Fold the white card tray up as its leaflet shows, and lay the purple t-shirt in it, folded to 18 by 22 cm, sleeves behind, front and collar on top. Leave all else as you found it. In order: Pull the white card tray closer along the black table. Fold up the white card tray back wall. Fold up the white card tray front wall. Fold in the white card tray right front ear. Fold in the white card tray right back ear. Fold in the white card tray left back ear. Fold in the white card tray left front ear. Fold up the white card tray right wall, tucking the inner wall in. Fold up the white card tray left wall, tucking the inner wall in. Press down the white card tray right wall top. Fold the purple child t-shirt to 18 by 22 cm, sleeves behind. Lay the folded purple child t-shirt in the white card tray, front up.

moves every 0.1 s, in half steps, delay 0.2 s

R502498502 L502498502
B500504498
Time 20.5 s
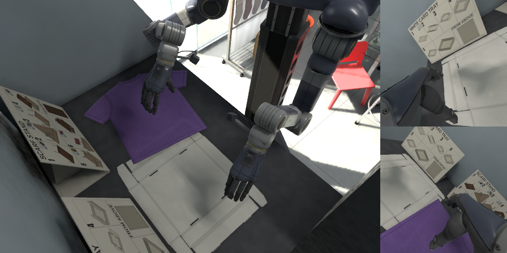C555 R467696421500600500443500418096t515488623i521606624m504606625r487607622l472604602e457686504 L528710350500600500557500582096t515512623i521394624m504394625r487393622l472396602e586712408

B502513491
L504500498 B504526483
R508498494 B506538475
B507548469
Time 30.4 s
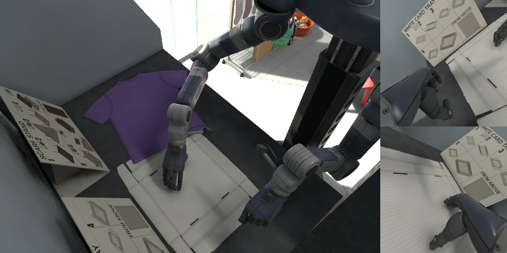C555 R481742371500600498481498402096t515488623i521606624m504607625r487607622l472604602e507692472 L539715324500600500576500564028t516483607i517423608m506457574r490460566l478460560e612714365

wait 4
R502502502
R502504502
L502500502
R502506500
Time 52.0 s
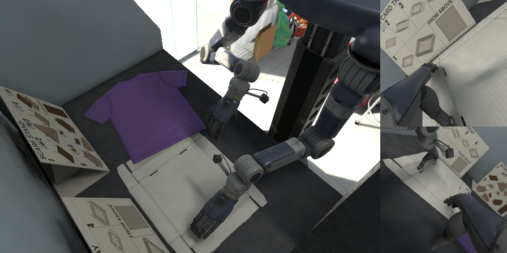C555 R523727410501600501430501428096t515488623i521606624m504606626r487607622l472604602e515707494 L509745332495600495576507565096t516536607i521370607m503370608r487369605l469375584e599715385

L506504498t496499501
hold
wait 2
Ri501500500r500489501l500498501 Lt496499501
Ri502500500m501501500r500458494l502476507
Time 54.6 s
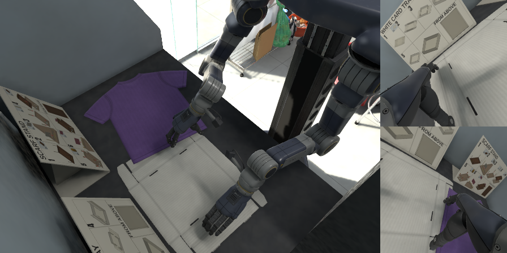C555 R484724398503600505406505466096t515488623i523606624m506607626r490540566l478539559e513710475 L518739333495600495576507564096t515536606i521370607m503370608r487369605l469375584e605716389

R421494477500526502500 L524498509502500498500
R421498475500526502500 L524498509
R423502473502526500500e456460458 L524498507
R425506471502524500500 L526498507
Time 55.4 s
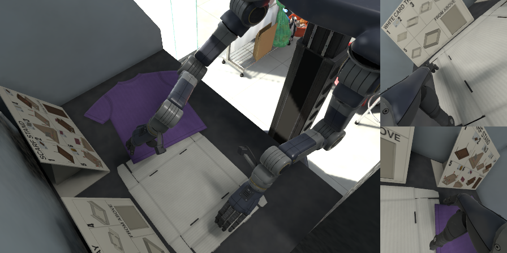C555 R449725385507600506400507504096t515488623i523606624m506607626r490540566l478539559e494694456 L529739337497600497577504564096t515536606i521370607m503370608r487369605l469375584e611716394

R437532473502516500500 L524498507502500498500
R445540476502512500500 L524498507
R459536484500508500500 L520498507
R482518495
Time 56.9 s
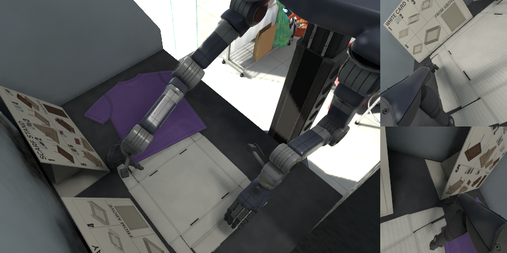C555 R430735376510599507403509521096t515488623i523606624m506607626r490540566l478539559e490679436 L536738338498600498577503564096t515536606i521370607m503370608r487369605l470376584e616716398

R502506504
R500514506
R498520506
R500520504
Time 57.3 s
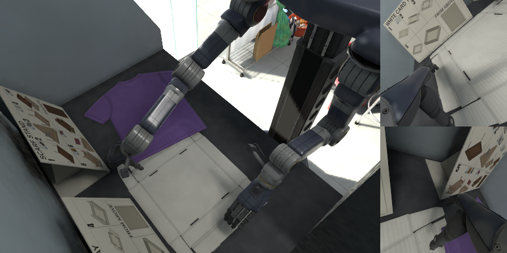C555 R430736376511599507403509521096t515488623i523606624m506607626r490540566l478539559e491679436 L536738338498600498577503564096t515536606i521370607m503370608r487369605l470376584e616716398

R500512504
hold
hold
hold
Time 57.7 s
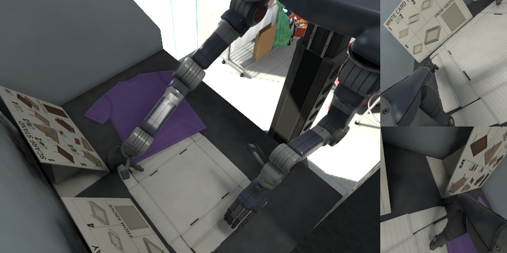C555 R429740377511599507403509521096t515488623i523606624m506607626r490540566l478539559e491680436 L536738338498600498577503564096t515536606i521370607m503370608r487369605l470376584e616716398

hold
R502500502
hold
R504502502
R504502502
R502502502
R502502502
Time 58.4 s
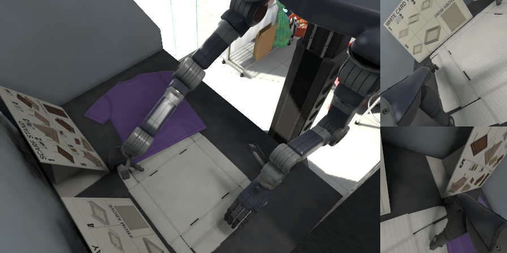C555 R429741377511599507403509521096t515488623i523606624m506607626r490540566l478539559e491680436 L536738338498600498577503564096t515536606i521370607m503370608r487369605l470376584e616716398

R502502502
hold
Rm500499500
hold
R506502502
R514502499
R520502497m501498500
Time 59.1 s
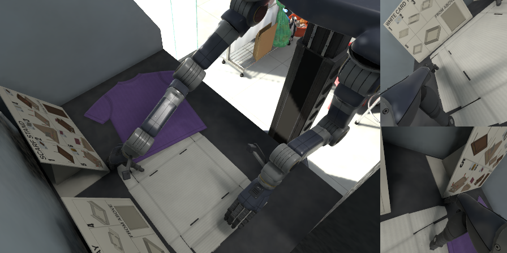C555 R429741377510599507402508521096t515488623i523606624m506607625r490540566l478539559e491680436 L536738338498600498577503564096t515536606i521370607m503370608r487369605l470376584e616716398

R524500497
R526500497
R524500497m500496501
R524502497
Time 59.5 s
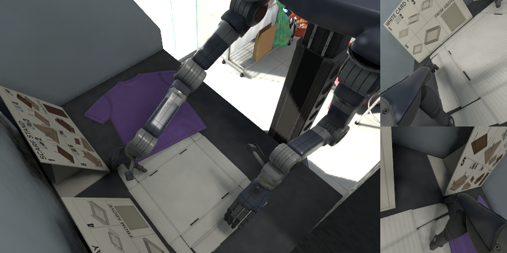C555 R433741376510599507402508521096t515488623i523606624m507608625r490540566l478539559e492682437 L536738338498600498577503564096t515536606i521370607m503370608r487369605l470376584e616716398

R524502497
R524502497
R524500497i501498501
R524500495m500496501
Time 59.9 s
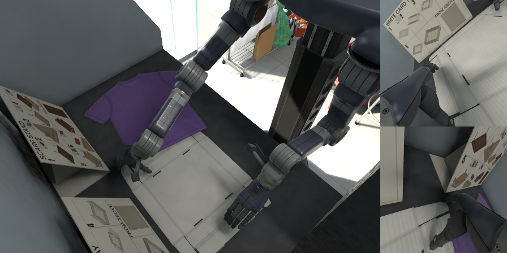C555 R437741375510599507402508521096t515488623i523607624m507608625r490540566l478539559e493684438 L536738338498600498577503564096t515536606i521370607m503370608r487369605l470376584e616716398

R524502495m500496501
R520502497m500496501
hold
Ri500497501
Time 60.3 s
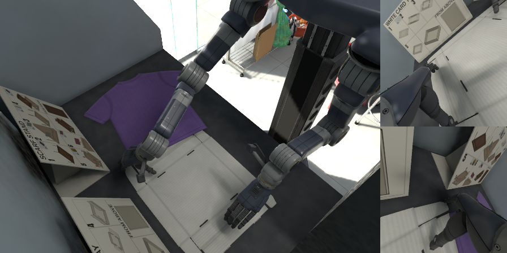C555 R442741374510599507403508521096t515488623i524607624m507607625r490540566l478539559e495686438 L536738338498600498577503564096t515536606i521370607m503370608r487369605l470376584e616716398

R504502502
Ri499498501
Rm499496501
hold
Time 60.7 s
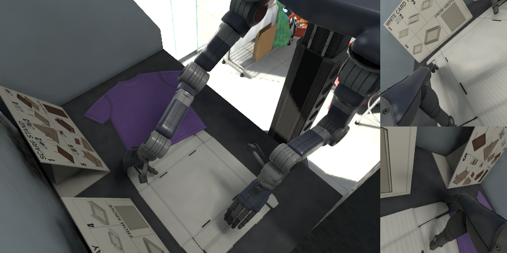C555 R443741374510599507402508521096t515488623i524606624m507606625r490540566l478539559e495686438 L536738338498600498577503564096t515536606i521370607m503370608r487369605l470376584e616716398

R510502500
R522502497
R532502495
R536502495m501497501
R534502495i501500500
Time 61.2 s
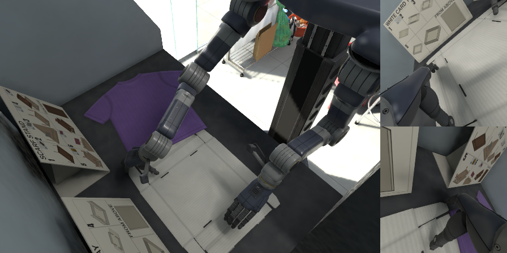C555 R444741374510599507402508521096t515488623i523605625m506606625r490540566l478539559e496687438 L536738338498600498577503564096t515536606i521370607m503370608r487369605l470376584e616716398

R534502493
R536500493i500501500
R536500495500500498500m500497500
R534502495
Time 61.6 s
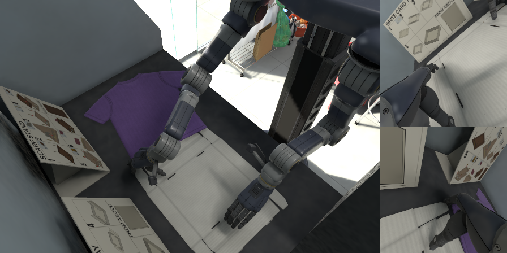C555 R451741372509599507402508521096t515488623i524605625m506606626r490540566l478539559e498689439 L536738338498600498577503564096t515536606i521370607m503370608r487369605l470376584e616716398

R532500495
R532500493
R532500493
R534500493m501498500
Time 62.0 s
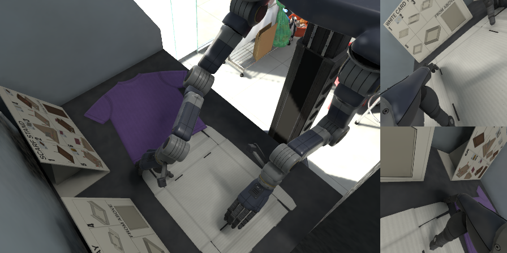C555 R458741371510599507403508521096t515488623i524606624m506606625r490540566l478539559e500691438 L536738338498600498577503564096t515536606i521370607m503370608r487369605l470376584e616716398

R534500495
R532500495
R532500495
R526500495i500498501
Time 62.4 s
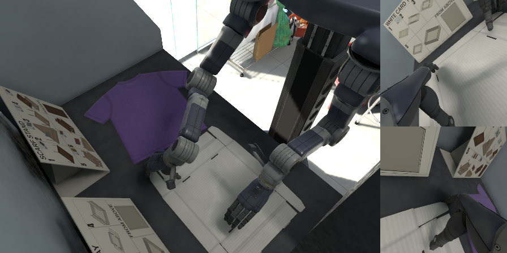C555 R465741369510599507403508521096t515488623i524606624m507606625r490540566l478539559e502692437 L536738338498600498577503564096t515536606i521370607m503370608r487369605l470376584e616716398

Rm500499501
hold
hold
hold
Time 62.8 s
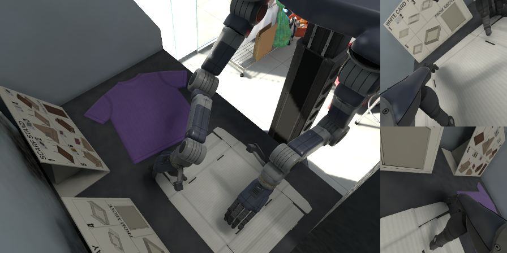C555 R470741368510599507403508521096t515488623i524606624m507606625r490540566l478539559e504693437 L536738338498600498577503564096t515536606i521370607m503370608r487369605l470376584e616716398

R494490502500498498500 L504506502
R488480502498494498500 L506514502
R490476498498490498500m500501500 L506518500
R500478492498486498500i500501500 L504516500
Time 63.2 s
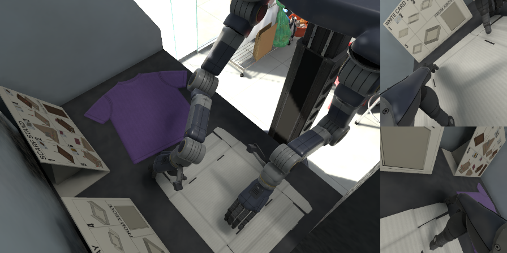C555 R469740368510599507402509520096t515488623i524604625m507605626r490540566l478539559e503692437 L536740338498600498577503564096t515536606i521370607m503370608r487369605l470376584e616716399

R504480490496484500500i500502499 L504516502500500498500
R504480490496484500500 L504516500
R504480492496486498500 L504516502
R504482492496486498500 L506516502
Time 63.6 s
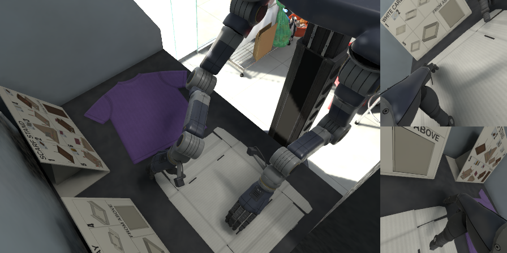C555 R469735366510599506401510509096t515488623i524605624m507606626r490540566l478539559e502692438 L537743338499600498577502564096t515536606i521370607m503370608r487369605l470376584e618715400

R504490496
R502496500500496500500
hold
Lt499500501
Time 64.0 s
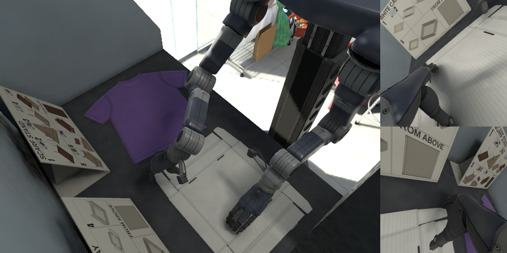C555 R469732364511599505401511500096t515488623i524606624m507606626r490540566l478539559e501692439 L538746338499600498577502564096t516536606i521370607m503370608r487369605l470376584e619715401

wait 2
Rm500499500
Ri497500500m499483499
Ri494500500m498455486
Ri493500500m499444461
Ri495499500m501461454
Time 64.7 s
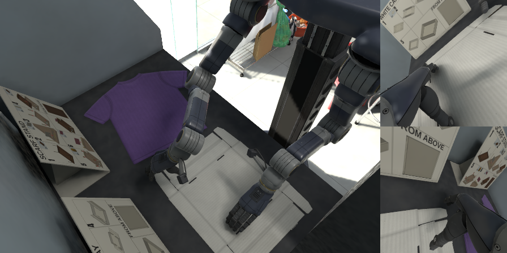C555 R469732364511599505401511500096t515488623i523606624m506601626r490540566l478539559e501692439 L538746338499600498577502564096t515537606i521370607m503370608r487369605l470376584e619715401

Rm501485466
Rm501497486
hold
Rm500500499
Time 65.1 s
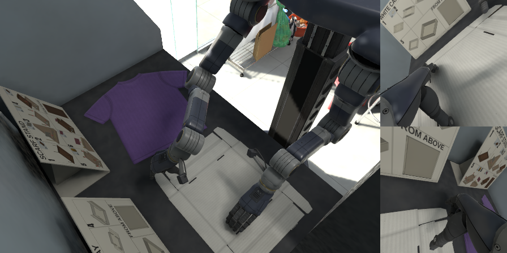C555 R469732364511599505401511500072t515488623i516605624m506544579r490540566l478539559e501692439 L538746338499600498576502564096t515537606i521370607m503370608r487369605l470376584e619715401

R504500494500494500500t500508501i499492501
R507504482498482498500t500511501i499488501
R511508472498474498500t500512501i500488501
R511508472498472498500t500510497i500493498
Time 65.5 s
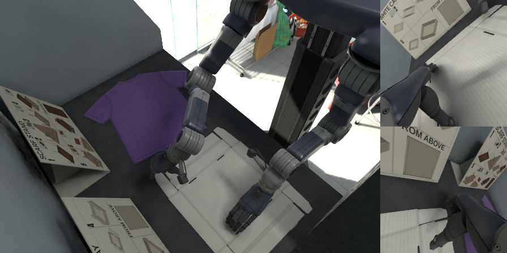C555 R469732363511599505401511498068t515490624i515602625m506544575r490540566l478539559e501692439 L538746338499600498576502564096t515537606i521370607m503370608r487369605l470376584e619715401

R511506470498470498500t500511491i500491489
R511508470498470498500t501513483i501488483 Lt499499500
R513508471496472498500t501509486i501491485
R513506471496472498500i501498493
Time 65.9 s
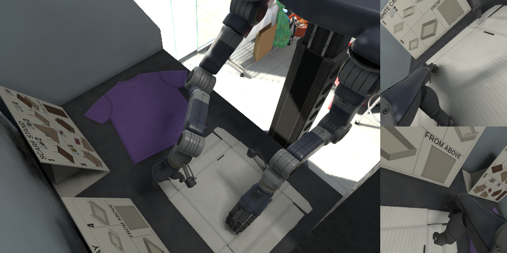C555 R472734357512599507404513477043t515507621i515586623m506544575r490540566l478539559e501691438 L538746338499600499576502564096t515537606i521370607m503370608r487369605l470376584e619715401

R511508472498472498500t500502499i500500501
R509508472498472498500t500508498i501494499m500500497r500501498l501501498
R511512476498470498500t500502500i500497499m500500499r500500499l501500500 Lt499500500
R513516479498470498500t500506498i501494496m500500498r500500498l500500499e494494500
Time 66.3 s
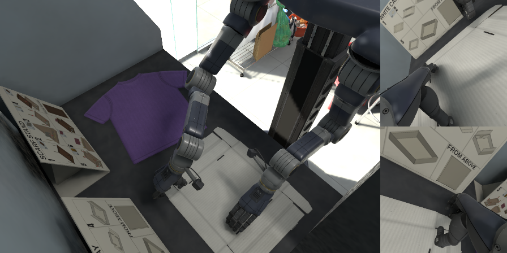C555 R474736350512599508411514456030t516516608i516578609m506544575r490540566l478539559e501690436 L538746338499600498576502564096t515536606i521370607m503370608r487369605l470376584e619715401

R511522486498472498500t500496500i500503500m500500502r500500501l500500501
R510524488498472500500
R510520494498478500500i499504501
R506508498
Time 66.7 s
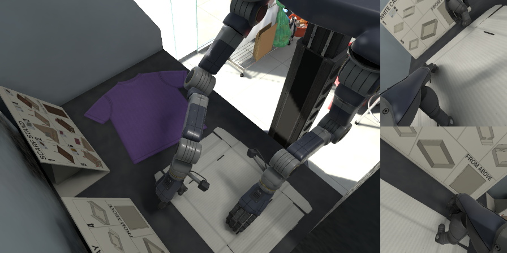C555 R476740345511599509424514437022t516521606i517573607m506544573r490540565l479539558e501689436 L538746338499600498576502564096t515537606i521370607m503370608r487369605l470376584e619715401

hold
Lt500499501
R500498502500500500500
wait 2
L500502500
L500504500
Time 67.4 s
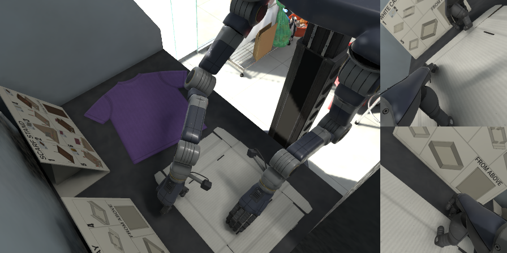C555 R477743344510599510430514430029t516516607i516577608m506544575r490540566l479539559e501690436 L538746338499600498576502564096t515536606i521370607m503370608r487369605l470376584e619715401

L502506502
L502506502m501500500
Lm501500501
L502508502
hold
Lm500501501
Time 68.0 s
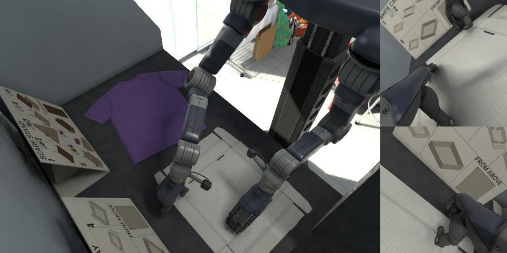C555 R477743344510599510430514430029t516516607i516577608m506544575r490540566l479539559e501690436 L538746338499600498576502564096t515537606i521370607m504369608r487369605l470376584e619715401

hold
Lt500498502
hold
Lm500502501
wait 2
R504506502496504504500
R506510502494508506500
R506512502492510508500 L502508502m501502502
R506510500492508508500
